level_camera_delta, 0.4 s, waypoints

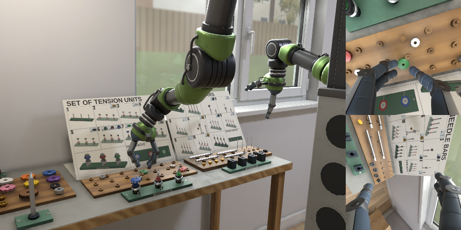R 358 167 1231, -28 72 64, -40 -69 60, 126, tips 0 -75 146, 12 74 147, -12 74 147. L -99 374 1033, 0 100 0, -98 0 -22, 23, tips 0 21 145, 12 -20 147, -12 -20 147. Base. Camera 423, 0 19 98, 100 -2 0

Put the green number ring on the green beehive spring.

Rt500500500i500500500m500500500 L500516500500500500501t500500500i500500500m500500500 B500500500
